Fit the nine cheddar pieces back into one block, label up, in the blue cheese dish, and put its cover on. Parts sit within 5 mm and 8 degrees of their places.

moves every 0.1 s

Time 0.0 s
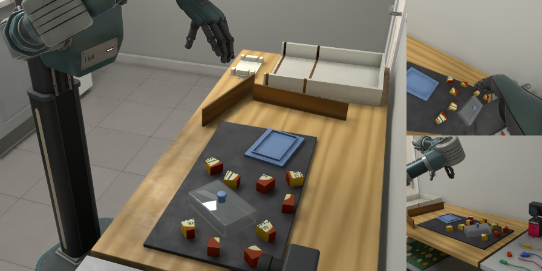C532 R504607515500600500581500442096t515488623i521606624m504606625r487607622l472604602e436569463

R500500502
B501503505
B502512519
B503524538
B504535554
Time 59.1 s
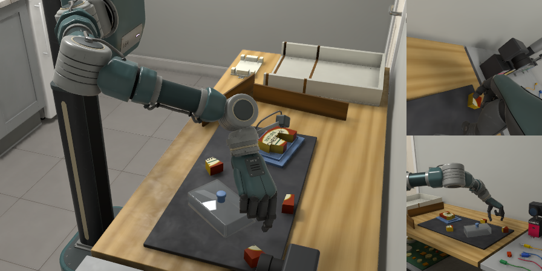C532 R529671439497600499539500408032t515515624i515579625m506543574r490540566l479539559e441596465

R490509466501490497500
R492511475501492498500
R495510486501495498500
R497508494500498499500
R499504500
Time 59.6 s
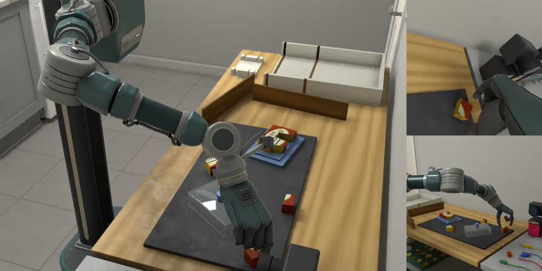C532 R526677427500600501550500414032t515515624i515579625m506543574r490540566l479539559e436599464

hold
hold
R499499501
R499500501t500503500i500497500
R499506501t500505500i500495500
R499513501
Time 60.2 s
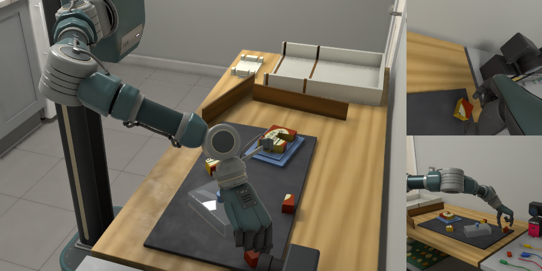C532 R526678427500600500550500413028t515517624i515576625m506543574r490540566l479539559e436600464

R499515501500499500500t500504500i500495500
R499511501t500504500i500496500
R499506501i500496500
Rt500504500i500496500
Rt500504500i500496500
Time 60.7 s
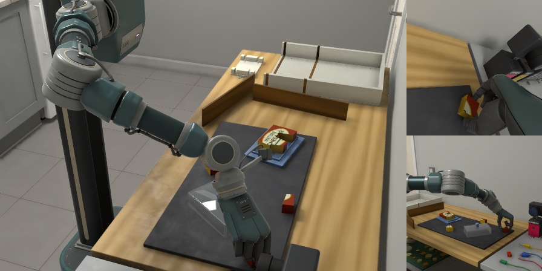C532 R526683426500600500551500414020t515522624i515570625m506543574r490540566l479539559e437602464

Rt500504500i500496500
Rt500504500i500495500
R499498501t500501500i500498500
R499493502t500505499i500494499m500500499r500500499l500500499
R500488503t501510497i501490497m500500497r500500497l500500497
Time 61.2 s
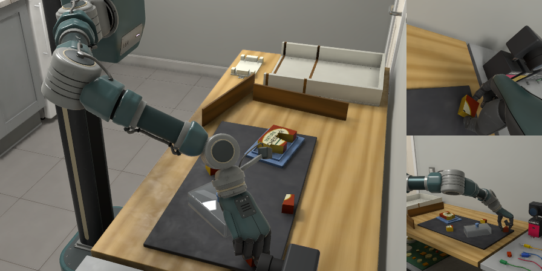C532 R526682427500600500551500414016t515525624i515568626m506543573r490540565l478539559e437601464

R502481508500499500500t501511497i502489497l501500497
R503477516500498500500t501512497i502488497m500500497r500500497
R506477528500496500500m500500497r500500497l501501498
R509480540500493500500m500500497l501501498
R512485551500491500500m500500497r500500497l500500498e503492501
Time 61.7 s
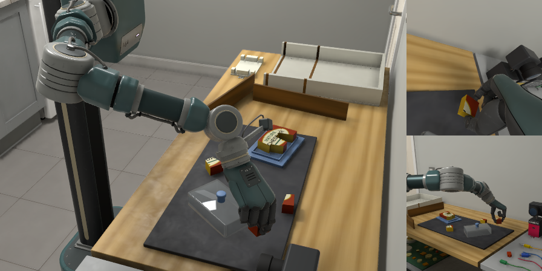C532 R529671440500600500557500418015t515525624i516567625m506543569r490540561l479540555e435598464

R514491558500490500500m500500497r500500497l500500498e509492502
R515495561500490500500
R514498561500490500500m500500497r500501497l500501498
R514500560500490500500
R514500560501490500500
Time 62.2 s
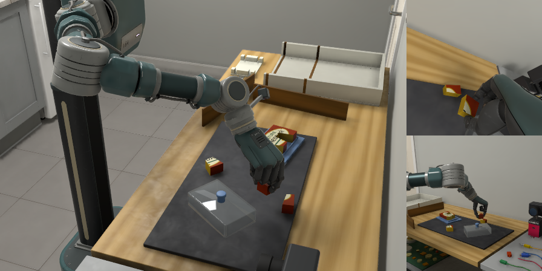C532 R537670471500600500571499430015t515525624i516567625m506544564r491541557l479541552e442596465

R515499561501490501500m500501498r499501499l500501499e527494508
R514499561500489501500
R514499561500489500500
R514499559500490499500r500502499
R513500553500491500500
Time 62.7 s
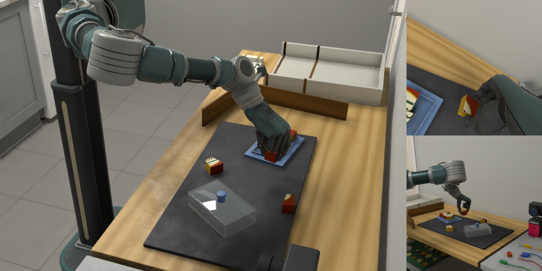C532 R544670500500600500582500443015t515525624i516567625m506545563r490542556l478542551e457594471

R511500547501492500500
R508502538501494500500e523498513
R506503529500495500500
R504504519
R502506511500498500500
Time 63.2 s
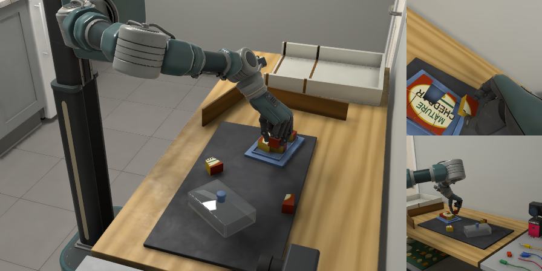C532 R549672519500600500588500452015t515525624i516567625m506545563r490543556l478542551e469594477

hold
R500500502
hold
hold
R499501501503501498500
R500504500505502496500
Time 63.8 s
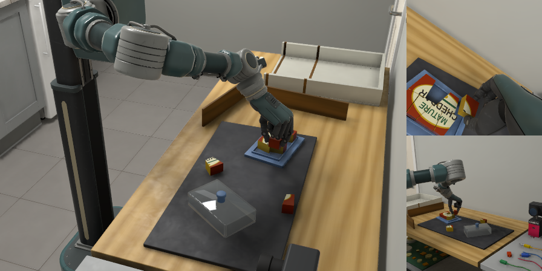C532 R549672519501600502588500453015t515525624i516567625m506545563r490543556l478542551e469595477

R499506500
R499508501
R499510503
R499512504
R499511503
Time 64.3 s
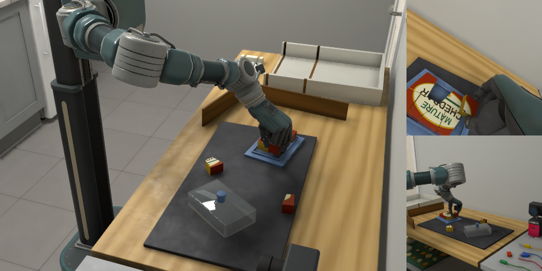C532 R549677520503600505588499452015t515525624i516567625m506545563r490543556l478542551e469598476

R499509502
R499506501
R499504501
hold
hold
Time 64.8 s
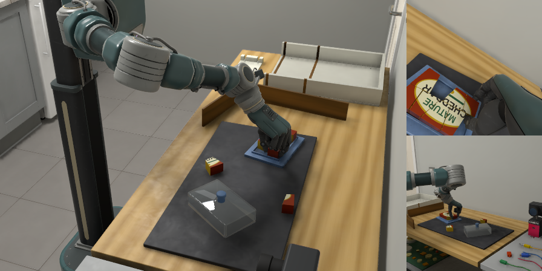C532 R549681520503600505588499452015t515525624i516567625m506545563r490543556l478542551e470600477

R500499501
hold
Rt501509499i501491498
Rt500503499i500497499
R499500501t500499500i500501500
Rt500499500i500501500
Rt500498500i500502500
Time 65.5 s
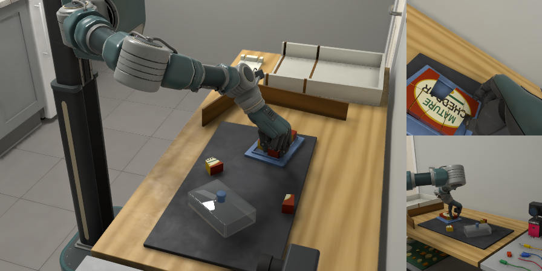C532 R549681520503600505588499452018t515524624i515568625m506545563r490543556l478542551e470600477

Rt500498500i500502500
Rt500496500i500504500
R500496501t500498500i500504500m500499503r500498502l500499502
R500492501t500498500m500499507r500499504l501498503
R499487501m500498507r500498507l501498505
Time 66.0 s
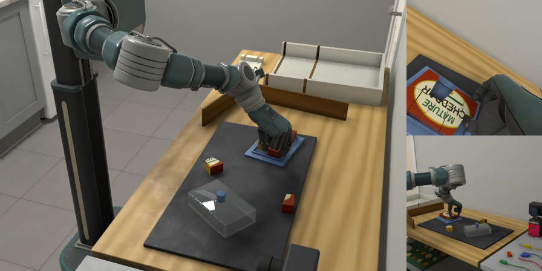C532 R549679520503600505588499452023t515521624i515573625m506543566r490542558l478541553e469599477

R499484501m500500506l500499503
R500485501m500500505r500500504
R500489502m500501504r500500502l500500502
Rr500500502
R499498501
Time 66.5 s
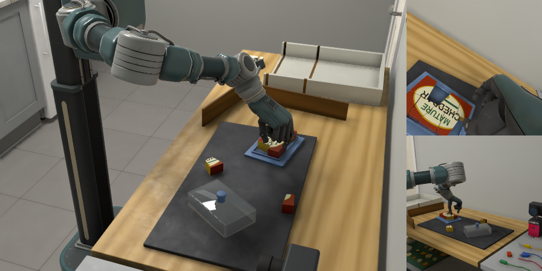C532 R549674520503600505588499452024t515520624i515574625m506543574r490541564l478540557e468596476

R499499501r500500502l500500502
Rr500499501
hold
Rt500496501i499505501
Rt500487502i499515502
Rt500476501i500522501
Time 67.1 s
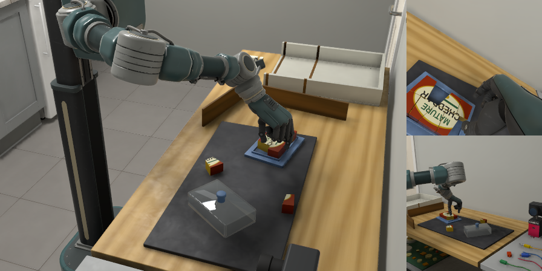C532 R549673520503600505588499452031t515515625i515580627m506544574r490540566l478540559e468596476

Rt501474498i501524497
Rt501480497i501517496r500500501
Rt500490497l501499501
hold
hold
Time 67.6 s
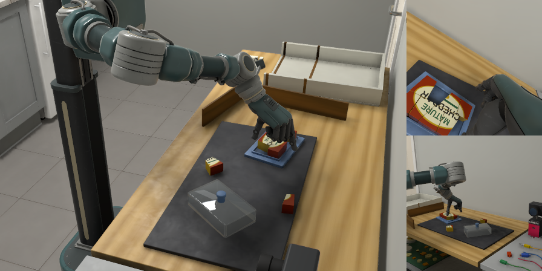C532 R549673520503600505588499452069t515488623i515601625m506544574r490540566l479539560e468596476

Rt500499500
hold
hold
hold
R500498498t500503501i500499500
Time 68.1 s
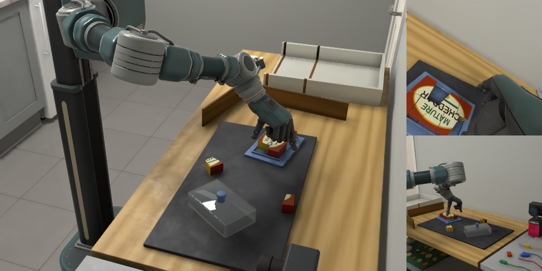C532 R549673520503600505588499452070t515488623i515601625m506544574r490540567l479539560e468596476

R500497495500499500500t500508501i500493500
R500497489500498500500t500511501i500490500
R500498485499498500500t500511500
R500499479499497500500t500510498i500492491
R501500475499496500500t500511492i500489484
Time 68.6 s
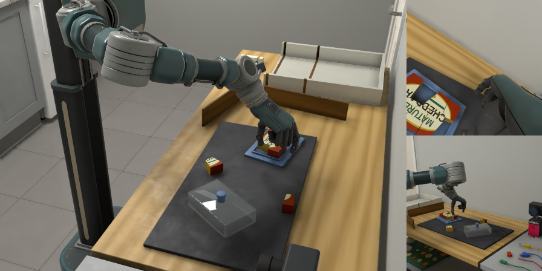C532 R550673511503600504590499455046t515503623i515585622m506544574r490540567l479539560e464596474

R501500469499496501500t501514484i501490483
R501500467499496501500t501510485i501491490e485497493
R501499465499496500500t500509489i500497496e486496494
R502499465499496500500t500504496i500497499e486498494
R501501466499495500500t500503499
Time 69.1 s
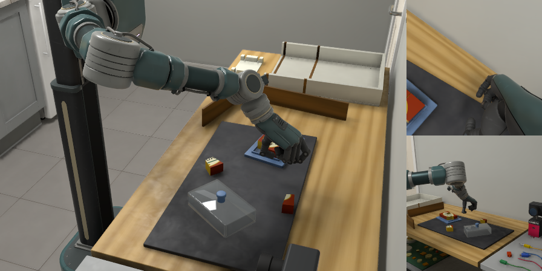C532 R551673493501600503593500462026t516518607i516575607m506544574r490540567l479539560e456595470

R501503466499495500500t500502500i500498500r500500499
R501505466498496500500t500504499i500496499m500500498r500500498l500501498
R501507466498496500500t500500499i500499500m499500500r500500499l500501500
R501509471499496500500t500499500i500501500m500500501
R501510476499497500500t500499500r500500501l500500501
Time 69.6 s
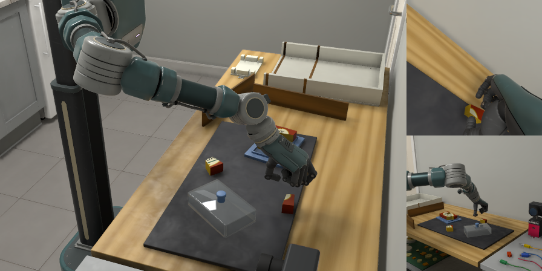C532 R552677475501600501595500470024t516519606i517573607m506544574r490540565l479540560e452597468

R500510483499498500500
R500510489
R499508495500499500500
R500505498
R499502501
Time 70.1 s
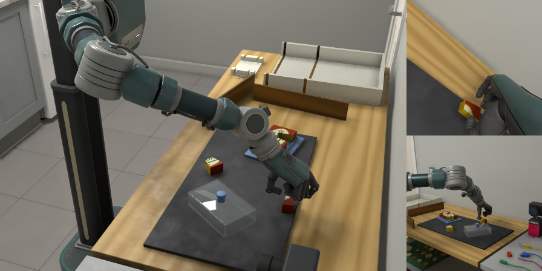C532 R552681470500600501596500472024t516520606i516574607m506544575r490540566l479539560e452599468

hold
hold
hold
R499503501499501500500t501504500i501495500
R500506501
R500507501
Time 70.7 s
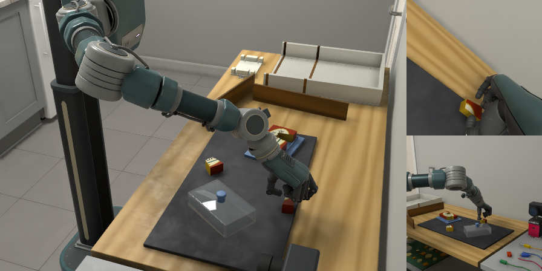C532 R552683470500600500596500471020t517522606i517570607m506544575r490540566l479539560e453600468

R499505501t500503500i500495500
R499503502
Rt500502500i500495500
Rt500502500i500495500
Rt501503500i501495500
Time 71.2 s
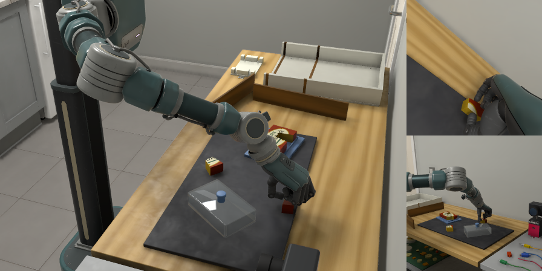C532 R552685470500600500596499471013t517526606i518564607m506544575r490540566l479539560e453601468

R499499501t501503500i501495500
Rt500504500i500495500
Rt500501500i499500500
Rt500502499i501497498m500500499r500500499l500500499
Rt500505497i501494496m500500497r500500497l500500497
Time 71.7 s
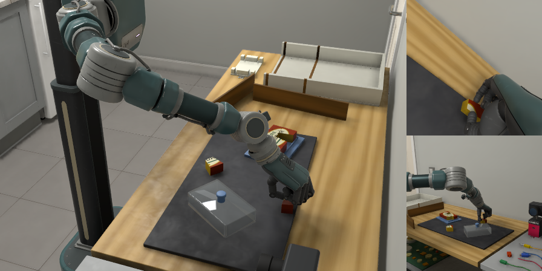C532 R552684470500600500596499471009t518529607i518562608m506544574r490540566l479539560e453601468

R499499501t501507497i502492496l501500497
R499494501m500500497r500500497
R499488503500501500500t500507497i502490496m500500497r500500497l501501498
R499481508500507500500i501490495m500500497l500500498
R497478515500514501500m500500497r500500497l500500498e503488502
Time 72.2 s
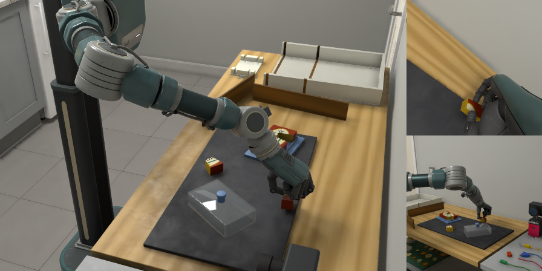C532 R552680471500600500595500467008t518529607i518562608m506544570r490540561l479540556e452599468

R495479524500522501500m500500497r500500497l500500498
R494482530500528500500
R493487535499534500500m500500497r500501497l500501498
R493490538499539500500
R492494541500540500500m500500497l500501498
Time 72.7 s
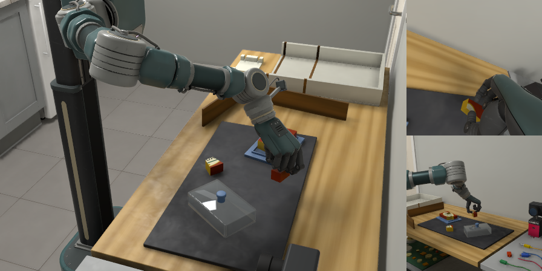C532 R548672486500600500564500423008t518529607i518562608m507544565r491541557l479541553e461594472

R492496541500540500500
R491499541500541501500t499508496m500501498r499501499l500501499e543500529
R491500541500541501500
R492500542500541501500
R491501541500540501500r500502499e534507533
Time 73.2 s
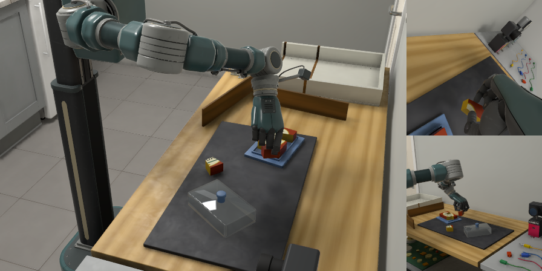C532 R544671507501600500496500400009t518529607i518562608m507545563r490542556l478542551e482596487

R492501537500536501500e530500533
R493501532500531501500e524495530
R494503526501525501500e518496524
R495504521501520501500e513501518
R496505514500514500500e509501513
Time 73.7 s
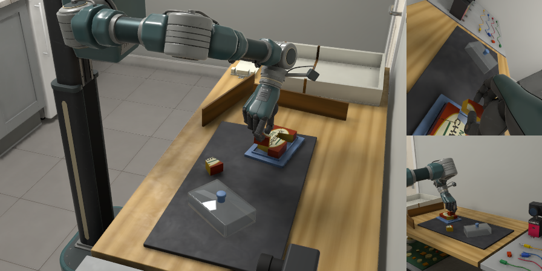C532 R541672522500600500446500416009t518529607i518562608m507545563r490543556l478542551e493594501

R498505509500508500500e506498510
Re503499505
R499500502
hold
hold
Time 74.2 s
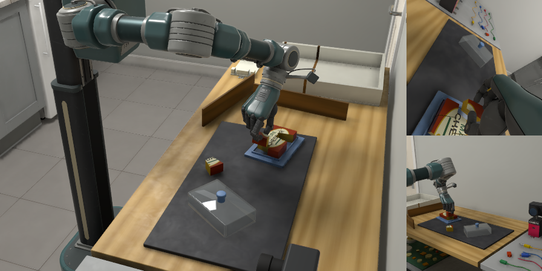C532 R541674524500600500440500420009t518529607i518562608m507545563r490543556l478542551e494594503

R499501501502500498500
R498503501503500496500
R498505500503500497500
R499507501
R502510502
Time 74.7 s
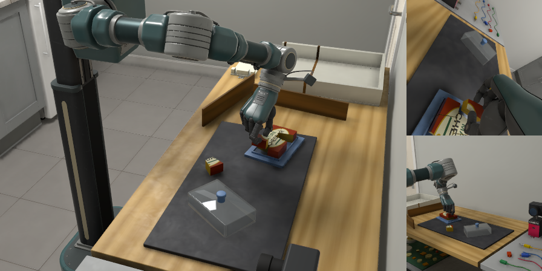C532 R540676524504600504440505420009t518529607i518562608m507545563r490543556l478542551e493595500

R504512503
R503511502
R501507501
R499503501
R498502501
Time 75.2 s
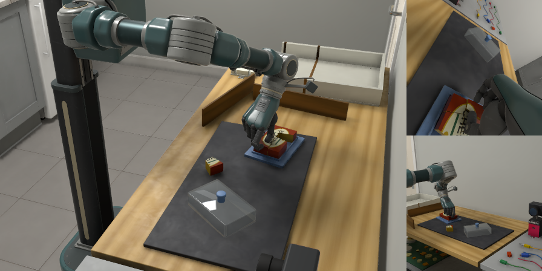C532 R542681524503600503440505420009t518529607i518562608m507545563r490543556l478542551e494598502

hold
R498500501
hold
hold
R499499501t500506497i502493497
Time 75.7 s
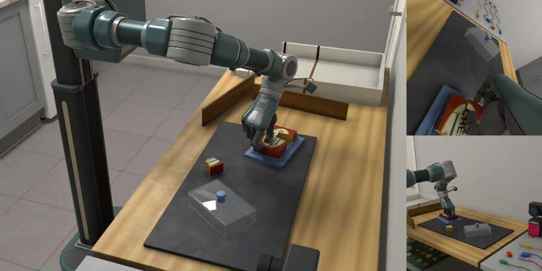C532 R541681524504600504440505420009t518529607i518562608m507545563r490543556l478542551e494598502

R499498501t500502499i501497499
Rt500499500i500501500
R499498501t500498500
R500498501t500497500i499503499
R500497501t500495500i499507500m500499503r500498502l500499502
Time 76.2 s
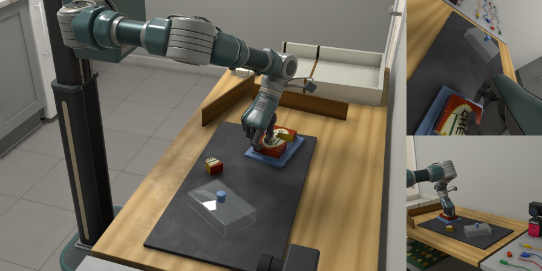C532 R541680524503600503440505420011t518528607i518563608m507545563r490543556l478542551e494598501

R499494501t499491500i499511500m500499506r500499504l501498503
R497491501t498490501i499513499r500498507l501498506
R489492498499503500500t498492500i499509499m500500506r500499506l500500504
R480495493499506500500m500500506r500499503l500500503
R471498489499509501500t500499499r500500502l500500502
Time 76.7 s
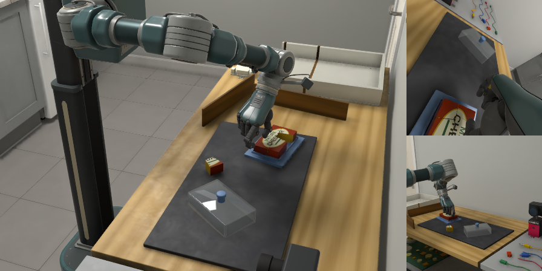C532 R537677523504600502437504423029t516516607i516577607m507544571r490541563l478540557e491595498

R464499487499511501500r500500502
R458500486499513501500
R455500484499513502500m500500501r500500502l500500501
R458501485499513502500
R464503487499511502500
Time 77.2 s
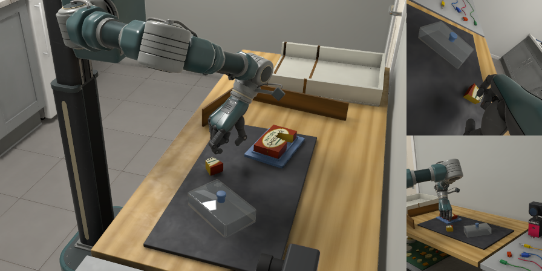C532 R518677515502600500423502437030t516516607i516578607m506544574r490541565l478540559e479595485

R472506491500509501500l501499501e483500486
R478508493500507501500
R486508496500504501500
R493506499
R498504501
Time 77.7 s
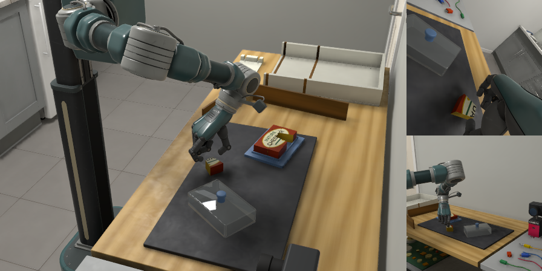C532 R506681510501600500415501447030t516516607i516578607m506544574r490541566l479539560e473596480

R499501501
hold
hold
R500503501499501500500t500505499i500495500
R501506501499502500500
R501507501i501495500
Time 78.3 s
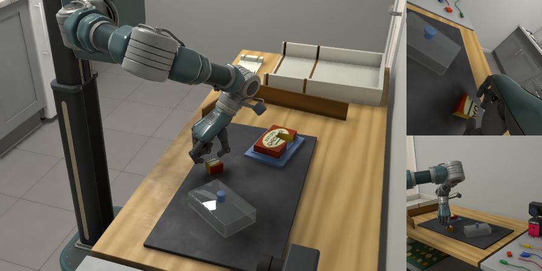C532 R506683510501600499414500448024t516520606i516574607m506544574r490541566l479539560e474597480

R501505501t501503500i501495500
Ri501495500
Ri500495500
Rt500502500i500495500
Rt500503500i500495500
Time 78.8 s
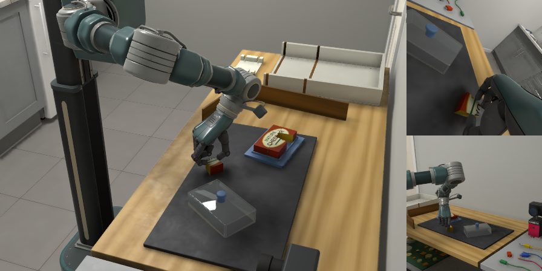C532 R507685510501600499414500448017t517523606i517567607m506544574r490541566l479539560e474598480

Rt501504500i501495500
Rt500501500i500500501
R499500501t500502499i500497499m500500499l500500499
R499499501t500505498i501494497m500500497r500500497l500500497
R499495501t500508497i501492496l501500497
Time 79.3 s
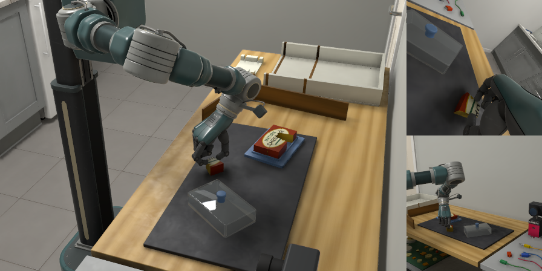C532 R506684510501600499414500448014t517525607i517565608m507544573r490541564l479539558e474597480

R500488502m500500497r500500497
R506481505500498500500t501508497i502490496m500500497r500500497l501501497
R514477508500496500500m500500497
R526478514500493501500t501508497m500500497r500500497
R537481519500490501500i501491496m500500497r500500497l500500498
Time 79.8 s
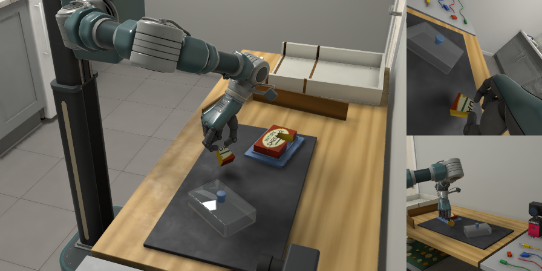C532 R514674514500600500419500442009t518529606i518561607m507544568r490540560l479540554e477593483

R546486524500488500500
R552491527499486499500t501505499i501495499m500500497r500501497l500500498
R555496529500485499500t500504500m500500497l500501498
R552499528500485500500t499499503i499500504m500500508r499500508l500499507
R532500517500490500500t499501503i499499504
